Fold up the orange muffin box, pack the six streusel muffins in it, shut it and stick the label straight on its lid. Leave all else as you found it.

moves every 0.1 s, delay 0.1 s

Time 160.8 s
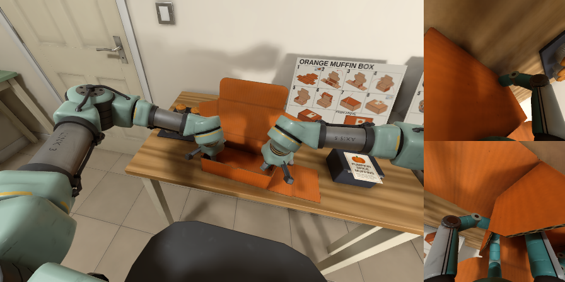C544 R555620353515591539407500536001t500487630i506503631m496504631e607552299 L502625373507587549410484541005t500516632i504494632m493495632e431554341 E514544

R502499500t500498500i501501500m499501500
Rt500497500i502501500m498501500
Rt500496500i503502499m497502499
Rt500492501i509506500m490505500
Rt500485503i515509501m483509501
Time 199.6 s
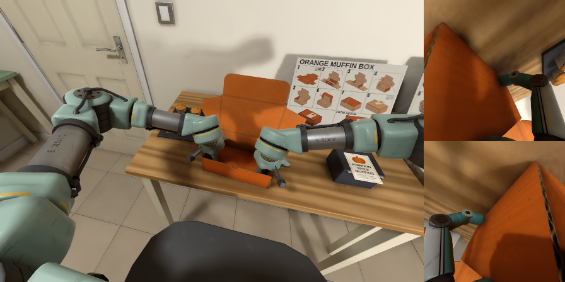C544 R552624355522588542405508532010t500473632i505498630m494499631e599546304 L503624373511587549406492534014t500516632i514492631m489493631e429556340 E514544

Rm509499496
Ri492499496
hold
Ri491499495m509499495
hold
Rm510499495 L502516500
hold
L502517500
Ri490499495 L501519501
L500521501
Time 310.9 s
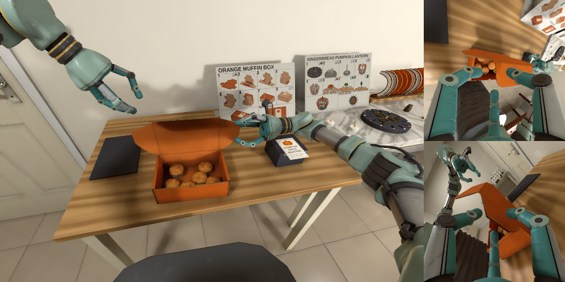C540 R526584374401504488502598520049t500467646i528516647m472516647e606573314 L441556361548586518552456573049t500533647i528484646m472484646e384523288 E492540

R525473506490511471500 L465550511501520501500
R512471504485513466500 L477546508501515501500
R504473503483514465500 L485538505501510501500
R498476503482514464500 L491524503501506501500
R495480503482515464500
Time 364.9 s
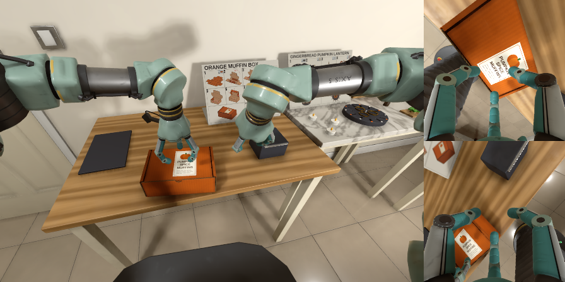C540 R528581354503588547525545414056t500463646i531518646m469518646e595521318 L473591350502600504489496599059t500537646i533481647m467481647e414522308 E492540

L424480490498486489500
R499499499 L423482490497486489500
L424483490497486489500
L427484490497487489500
L436485491498488490500
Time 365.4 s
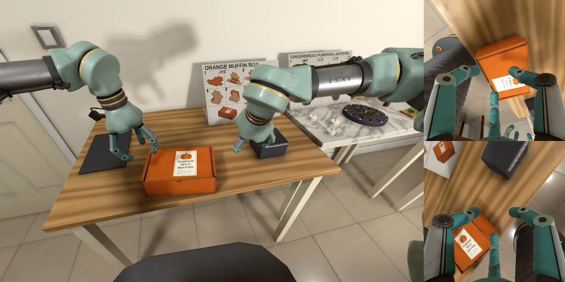C540 R528581354503588547525545414059t500462646i533519646m468519646e595521318 L443582347517598503469503595060t500538646i533481647m467481647e385524289 E492540

L448488492498490492500
L466492494
L482495497
hold
hold
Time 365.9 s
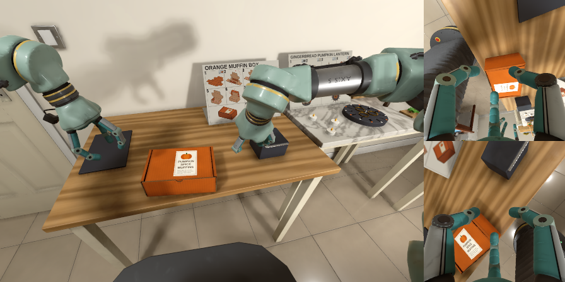C540 R528581355504588547525545414059t500462646i533519646m468519646e595521318 L427579345526597503460508591060t500538646i533481647m467481647e377526282 E492540

hold
hold
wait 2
L502499499
R502498498
hold
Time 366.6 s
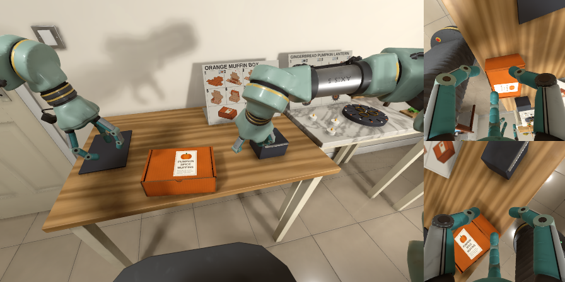C540 R528581355503588547525545414059t500462646i533519646m468519646e595521318 L426579345525597503460508591060t500538646i533481647m467481647e377526281 E492540

hold
hold
hold
hold
hold
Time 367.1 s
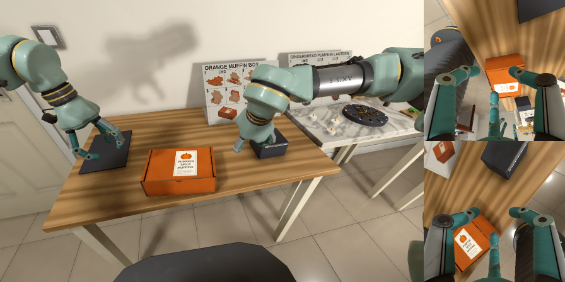C540 R528581354503588547525545414059t500462646i533519646m468519646e596521318 L426579345525597503460508591060t500538646i533481647m467481647e377526281 E492540

hold
hold
hold
hold
hold
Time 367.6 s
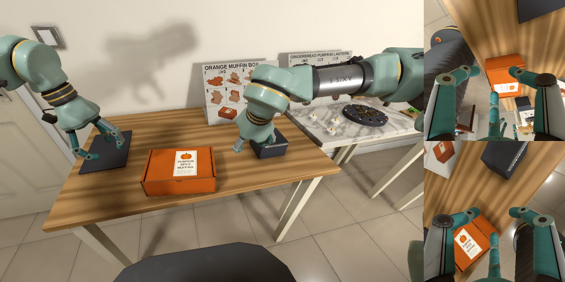C540 R528581354503588547525545414059t500462646i533519646m468519646e596521318 L426579345525597503460508591060t500538646i533481647m467481647e377526281 E492540

done
